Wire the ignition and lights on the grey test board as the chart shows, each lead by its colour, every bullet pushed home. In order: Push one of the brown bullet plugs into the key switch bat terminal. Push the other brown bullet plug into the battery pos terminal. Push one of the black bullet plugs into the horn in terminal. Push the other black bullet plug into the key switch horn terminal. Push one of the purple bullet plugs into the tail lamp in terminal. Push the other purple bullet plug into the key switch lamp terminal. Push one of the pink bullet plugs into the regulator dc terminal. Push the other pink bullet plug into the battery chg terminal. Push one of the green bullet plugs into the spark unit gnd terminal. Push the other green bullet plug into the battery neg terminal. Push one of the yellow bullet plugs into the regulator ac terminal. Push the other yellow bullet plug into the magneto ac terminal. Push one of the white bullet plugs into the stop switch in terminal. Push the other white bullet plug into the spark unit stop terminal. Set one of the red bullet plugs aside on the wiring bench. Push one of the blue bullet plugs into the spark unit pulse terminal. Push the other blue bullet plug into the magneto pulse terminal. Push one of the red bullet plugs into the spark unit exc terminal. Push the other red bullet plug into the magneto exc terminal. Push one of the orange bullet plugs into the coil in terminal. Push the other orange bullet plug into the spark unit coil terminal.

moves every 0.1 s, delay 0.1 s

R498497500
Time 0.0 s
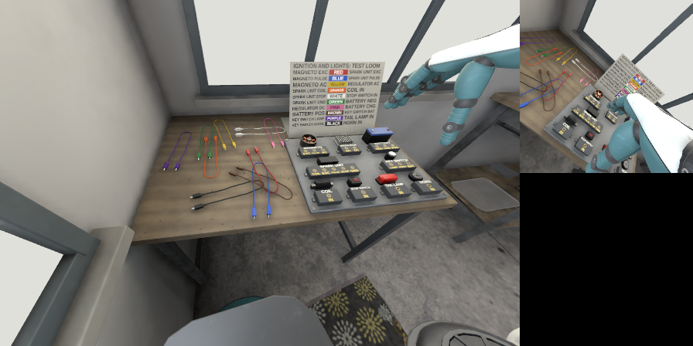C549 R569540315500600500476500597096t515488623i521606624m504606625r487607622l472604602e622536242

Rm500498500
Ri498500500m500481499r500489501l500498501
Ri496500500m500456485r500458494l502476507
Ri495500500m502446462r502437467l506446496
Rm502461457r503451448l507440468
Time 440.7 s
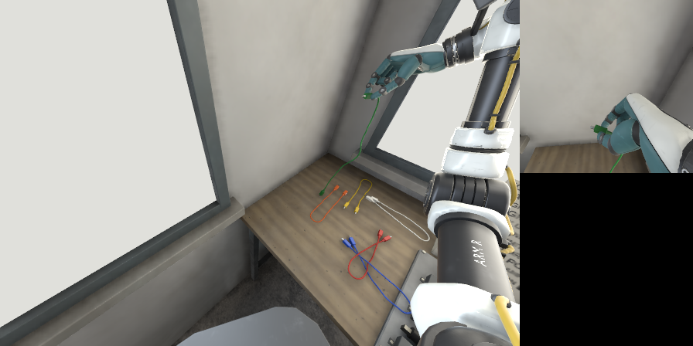C543 R574538366445584497472486595001t515536624i516557625m507545563r489543556l478542551e596567295

R496482491
R498492495501501500500
hold
R499500497
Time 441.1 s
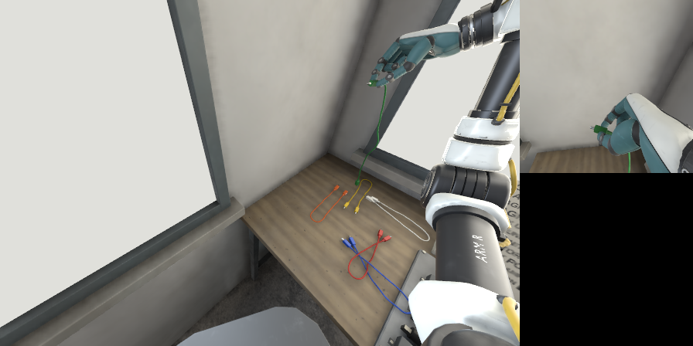C543 R573532364445583499474484595001t515536624i516557625m507545563r489543556l478542551e595563297

hold
hold
hold
hold
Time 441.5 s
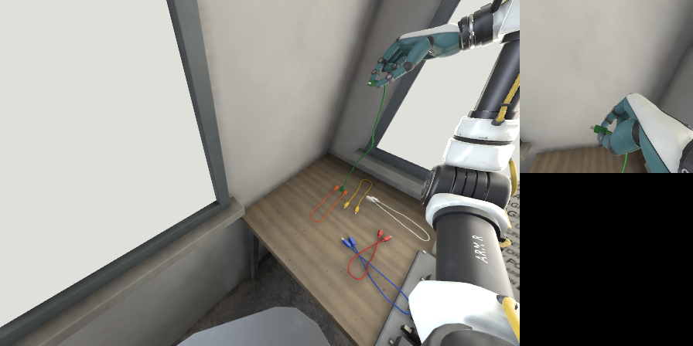C544 R573532364445583499474484595001t515536624i516557625m507545563r489543556l478542551e595563297

R499500497
R499500496
hold
hold
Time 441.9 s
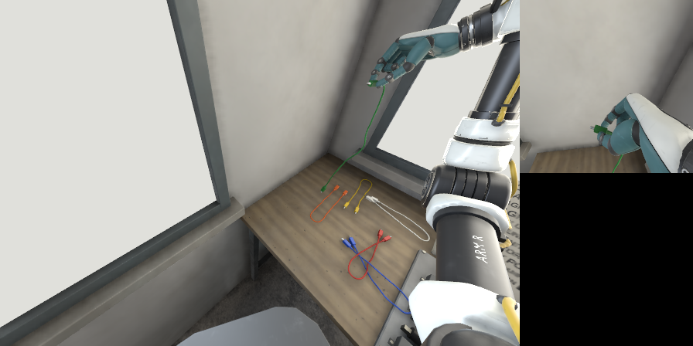C544 R573532363445583499474484595001t515536624i516557625m507545563r489543556l478542551e595563297

hold
hold
hold
hold
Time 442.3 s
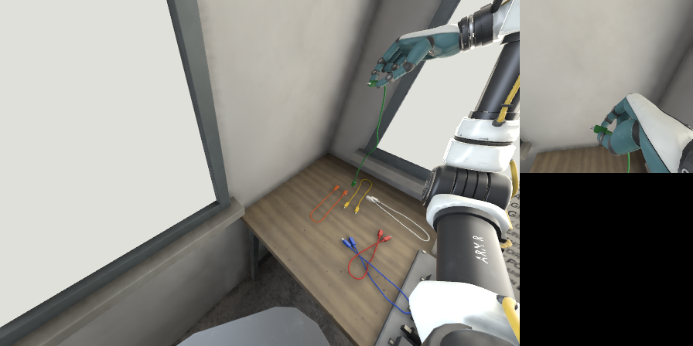C544 R573532363445583499474484595001t515536624i516557625m507545563r489543556l478542551e595563297

hold
hold
B498501497
R499500497 B490506486
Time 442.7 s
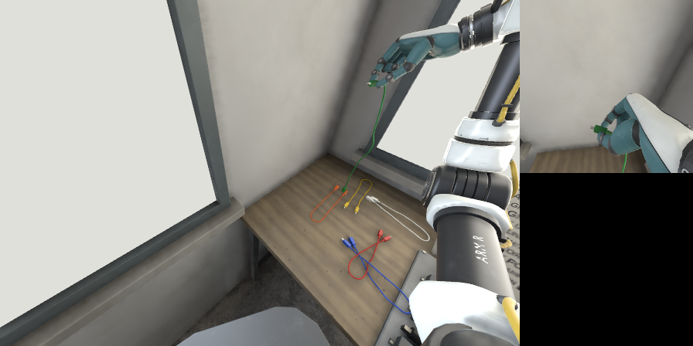C544 R573532363445583499474484595001t515536624i516557625m507545563r489543556l478542551e595563297

B478515469
B466524451
B458530439
B454532434
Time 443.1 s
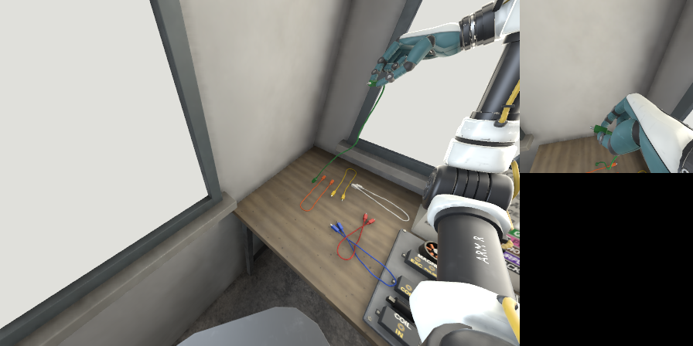C544 R572532362445583498474484595001t515536624i516557625m507545563r489543556l478542551e593563300

B455531436
B461527443
Rt502512496i502488496 B471521457
Rt501511496i501489496 B483513475
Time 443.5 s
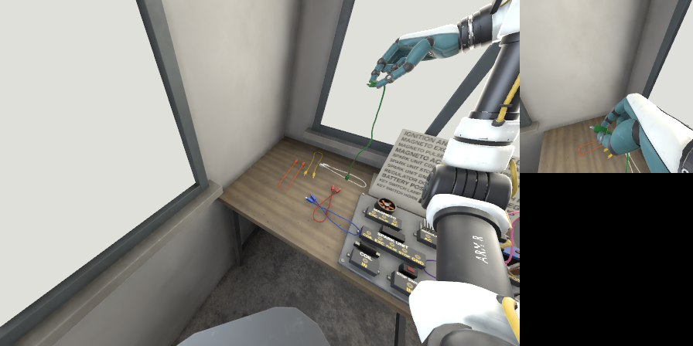C543 R574531365445584500474483595001t515536624i516557625m507545563r489543556l478542551e597564304

Rt502513496i502488496
Rt501511496i502489496
R505503501
R502500497t501511497
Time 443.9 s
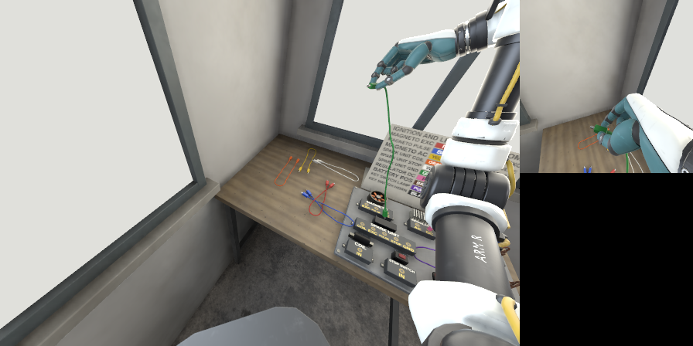C543 R575533366445583499474484595001t516536624i516558625m507545563r489543556l478542551e598564300

hold
hold
hold
hold
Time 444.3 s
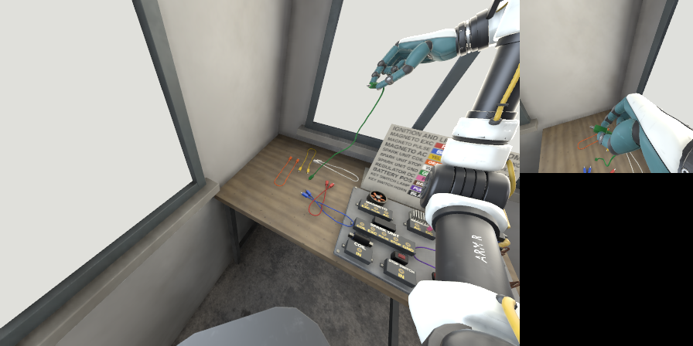C543 R575532366445583499474484595001t516536624i516558625m507545563r489543556l478542551e598564300

hold
hold
hold
hold
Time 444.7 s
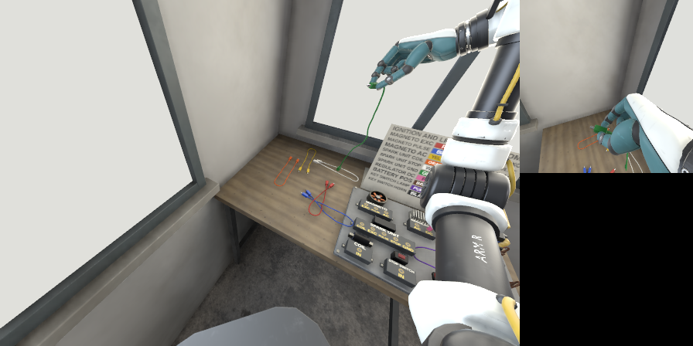C543 R575532366445583499474484595001t516536624i516558625m507545563r489543556l478542551e598564300

hold
hold
hold
hold
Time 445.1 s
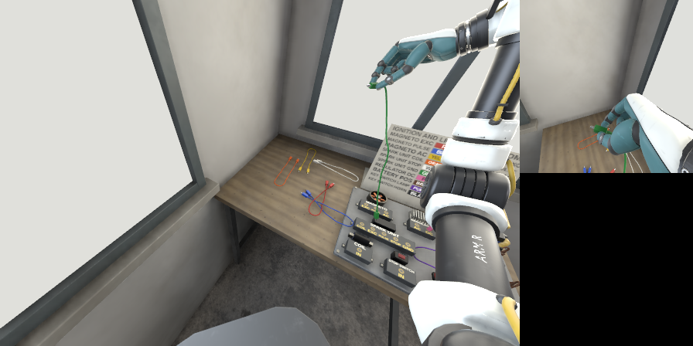C543 R575532366445583499474484595001t516536624i516557625m507545563r489543556l478542551e598564300

hold
hold
hold
hold
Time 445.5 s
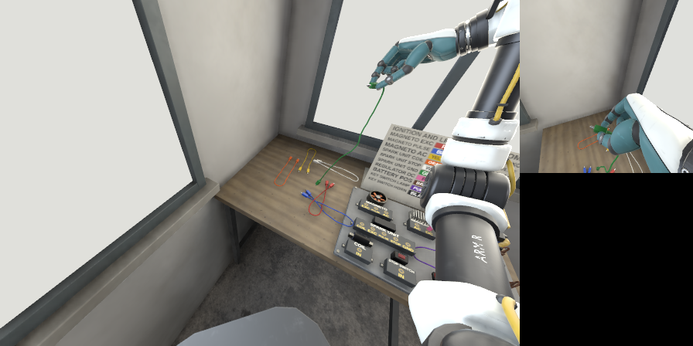C543 R575532366445583499474484595001t516536624i516558625m507545563r489543556l478542551e598564300

hold
hold
hold
hold
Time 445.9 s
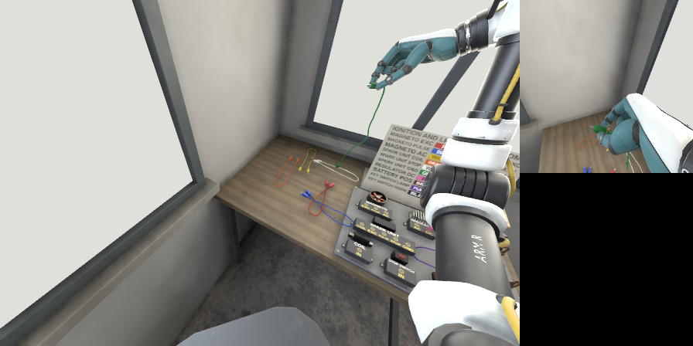C543 R575532366445583499474484595001t516536624i516558625m507545563r489543556l478542551e598564300

hold
hold
hold
hold
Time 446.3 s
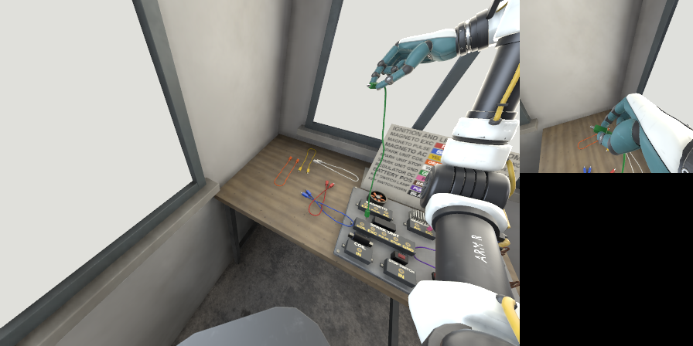C543 R575532366445583499474484595001t516536624i516558625m507545563r489543556l478542551e598564300

hold
hold
hold
hold
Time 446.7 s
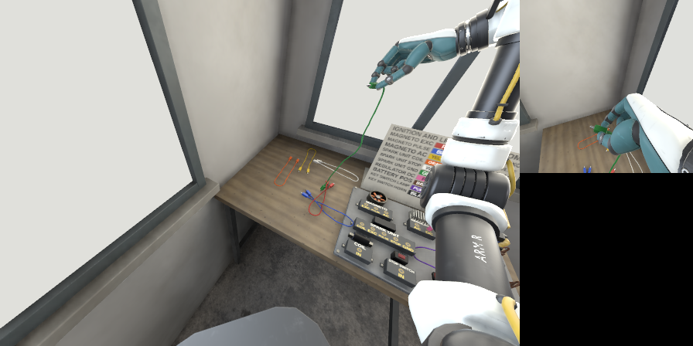C543 R575532366445583499474484595001t516536624i516558625m507545563r489543556l478542551e598564300

hold
hold
hold
hold
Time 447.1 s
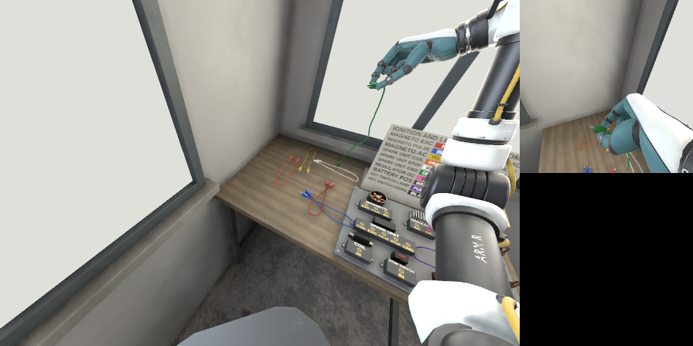C543 R575532366445583499474484595001t516536624i516558625m507545563r489543556l478542551e598564300

hold
hold
hold
hold
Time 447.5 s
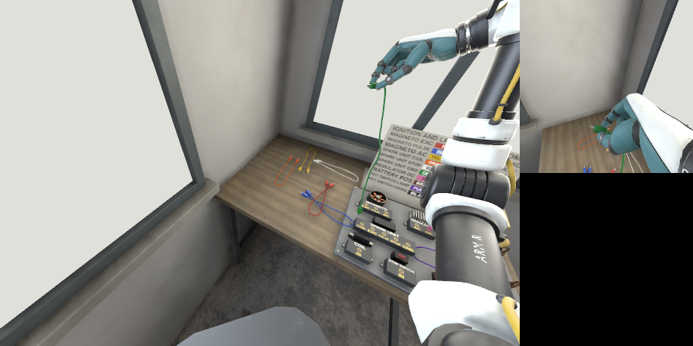C543 R575532366445583499474484595001t516536624i516558625m507545563r489543556l478542551e598564300

hold
hold
hold
hold
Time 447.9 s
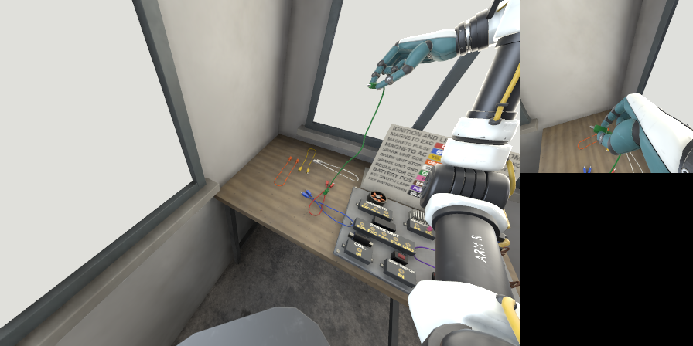C543 R575532366445583499474484595001t516536624i516558625m507545563r489543556l478542551e598564300

hold
hold
hold
hold
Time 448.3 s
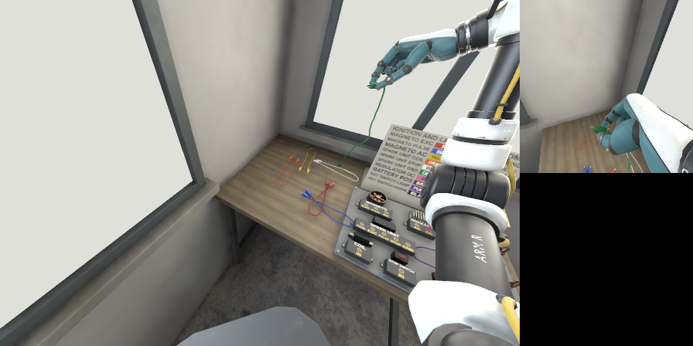C543 R575532366445583499474484595001t516536624i516558625m507545563r489543556l478542551e598564300

hold
hold
hold
hold
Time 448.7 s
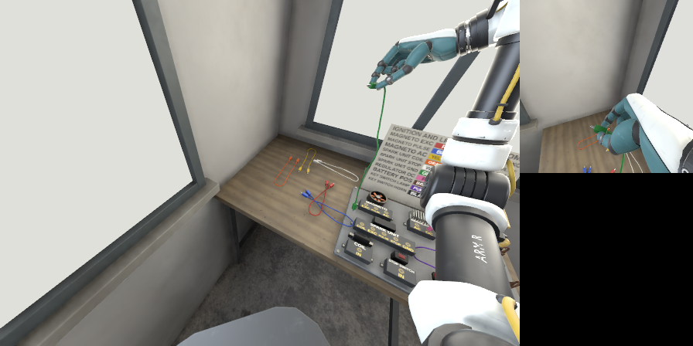C543 R575532366445583499474484595001t516536624i516558625m507545563r489543556l478542551e598564300

hold
hold
hold
hold
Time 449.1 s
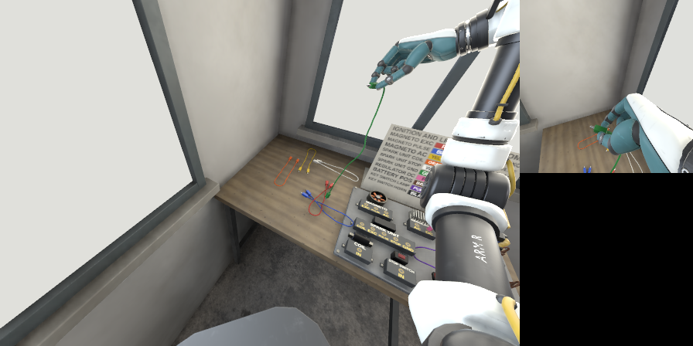C543 R575532366445583499474484595001t516536624i516558625m507545563r489543556l478542551e598564300

hold
hold
hold
hold
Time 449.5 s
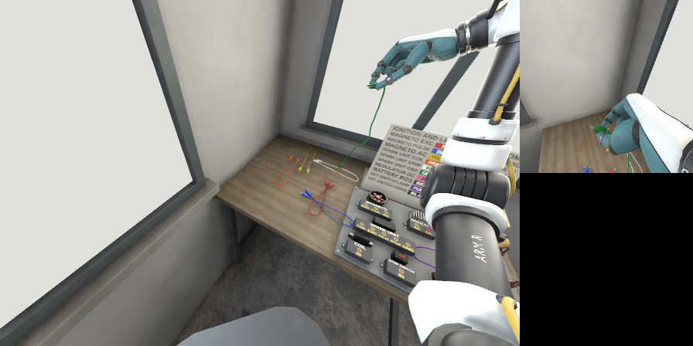C543 R575532366445583499474484595001t516536624i516558625m507545563r489543556l478542551e598564300

hold
hold
hold
hold
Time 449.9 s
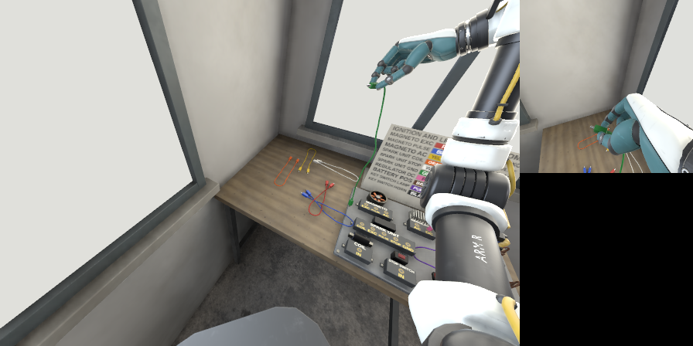C543 R575532366445583499474484595001t516536624i516558625m507545563r489543556l478542551e598564300

hold
hold
hold
hold
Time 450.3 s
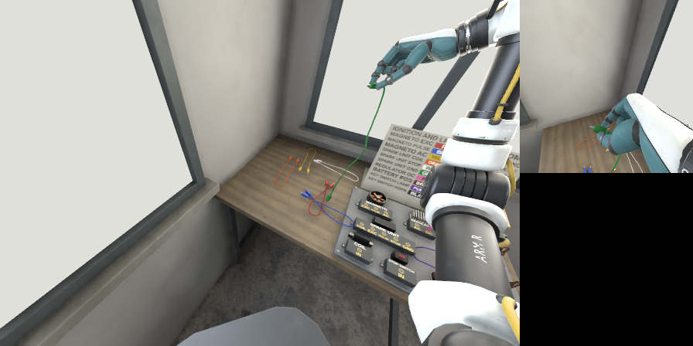C543 R575532366445583499474484595001t516536624i516558625m507545563r489543556l478542551e598564300

hold
hold
hold
hold
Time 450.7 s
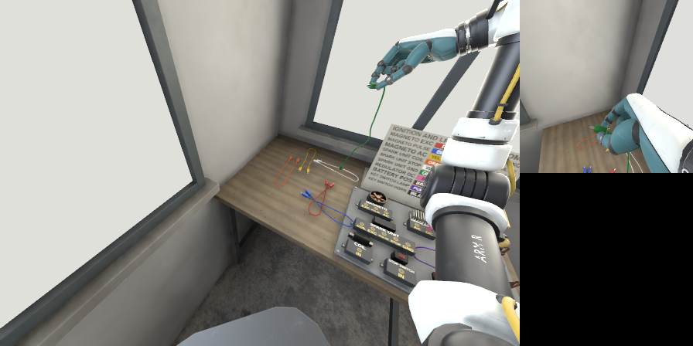C543 R575532366445583499474484595001t516536624i516558625m507545563r489543556l478542551e598564300

hold
hold
hold
hold
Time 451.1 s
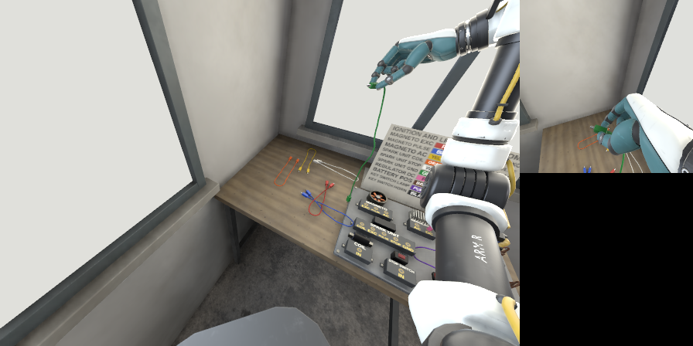C543 R575532366445583499474484595001t516536624i516558625m507545563r489543556l478542551e598564300

hold
hold
hold
hold
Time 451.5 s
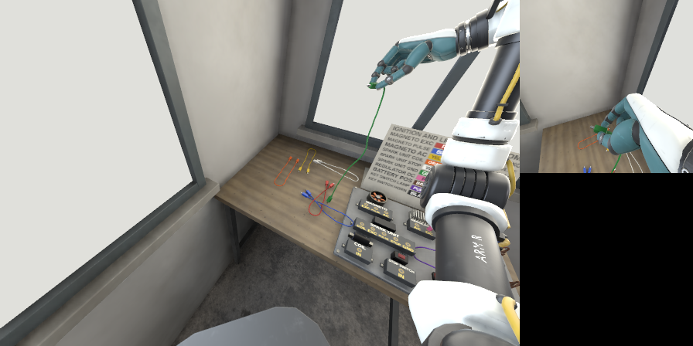C543 R575532366445583499474484595001t516536624i516558625m507545563r489543556l478542551e598564300

hold
hold
hold
hold
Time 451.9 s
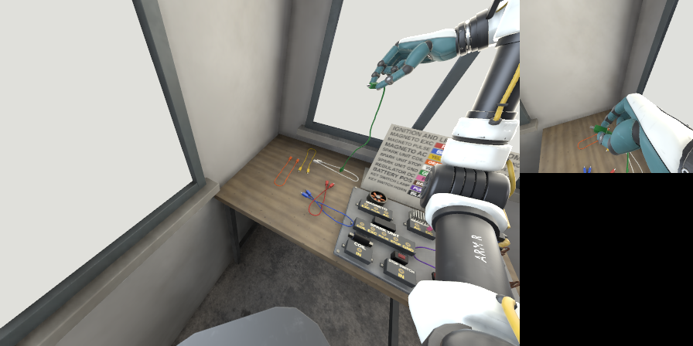C543 R575532366445583499474484595001t516536624i516558625m507545563r489543556l478542551e598564300

hold
hold
hold
hold
